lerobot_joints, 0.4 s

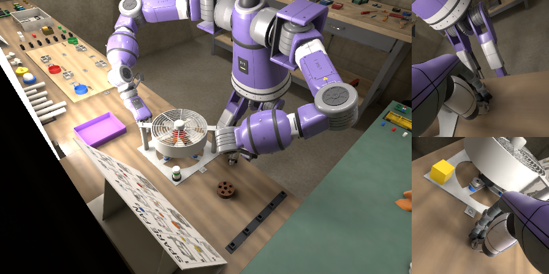R joints 103 48 -113 94 121 -38 -66, 453 -133 16, 0 0 -100, 3 100 0, 6, tips 15 35 124, 24 55 126, 6 56 125, -10 40 60. L joints 102 57 -112 105 115 -73 -113, 320 215 16, 0 -1 -100, 87 49 0, 5, tips 16 -35 124, 25 -56 126, 6 -54 125, -10 -40 60. Torso joints 472. Base. Camera 841 566 727, -52 -49 -70, -72 70 4
{"right_j1.pos": 103.5, "right_j2.pos": 48.4, "right_j3.pos": -112.8, "right_j4.pos": 93.6, "right_j5.pos": 121.1, "right_j6.pos": -38.5, "right_j7.pos": -66.0, "right_grip.pos": 6, "right_thumb_x.pos": 14.8, "right_thumb_y.pos": 34.9, "right_thumb_z.pos": 124.2, "right_index_x.pos": 23.6, "right_index_y.pos": 55.4, "right_index_z.pos": 125.9, "right_middle_x.pos": 6.0, "right_middle_y.pos": 56.1, "right_middle_z.pos": 125.2, "right_ring_x.pos": -10.0, "right_ring_y.pos": 40.4, "right_ring_z.pos": 59.9, "left_j1.pos": 101.7, "left_j2.pos": 56.6, "left_j3.pos": -111.8, "left_j4.pos": 104.8, "left_j5.pos": 114.9, "left_j6.pos": -73.0, "left_j7.pos": -113.1, "left_grip.pos": 5, "left_thumb_x.pos": 15.7, "left_thumb_y.pos": -35.1, "left_thumb_z.pos": 124.0, "left_index_x.pos": 24.6, "left_index_y.pos": -55.9, "left_index_z.pos": 125.9, "left_middle_x.pos": 6.3, "left_middle_y.pos": -53.5, "left_middle_z.pos": 124.9, "left_ring_x.pos": -9.8, "left_ring_y.pos": -40.3, "left_ring_z.pos": 60.1, "t1.pos": 471.5, "forward.pos": 0.0, "left.pos": 0.0, "turn_left.pos": 0.0}

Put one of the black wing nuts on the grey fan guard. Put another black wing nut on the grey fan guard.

{"right_j1.pos": 107.8, "right_j2.pos": 50.3, "right_j3.pos": -112.5, "right_j4.pos": 97.1, "right_j5.pos": 120.6, "right_j6.pos": -41.3, "right_j7.pos": -62.6, "right_grip.pos": 0, "right_thumb_x.pos": 15.8, "right_thumb_y.pos": 44.8, "right_thumb_z.pos": 121.2, "right_index_x.pos": 22.5, "right_index_y.pos": 50.4, "right_index_z.pos": 124.3, "right_middle_x.pos": 5.7, "right_middle_y.pos": 51.3, "right_middle_z.pos": 123.1, "right_ring_x.pos": -10.0, "right_ring_y.pos": 41.5, "right_ring_z.pos": 57.1, "left_j1.pos": 106.0, "left_j2.pos": 59.2, "left_j3.pos": -111.5, "left_j4.pos": 108.6, "left_j5.pos": 116.9, "left_j6.pos": -74.9, "left_j7.pos": -109.4, "left_grip.pos": 0, "left_thumb_x.pos": 16.7, "left_thumb_y.pos": -47.6, "left_thumb_z.pos": 120.0, "left_index_x.pos": 22.3, "left_index_y.pos": -48.2, "left_index_z.pos": 123.2, "left_middle_x.pos": 6.0, "left_middle_y.pos": -49.0, "left_middle_z.pos": 122.9, "left_ring_x.pos": -9.8, "left_ring_y.pos": -41.3, "left_ring_z.pos": 57.5, "t1.pos": 472.2, "forward.pos": 0.1, "left.pos": 0.1, "turn_left.pos": 0.0}
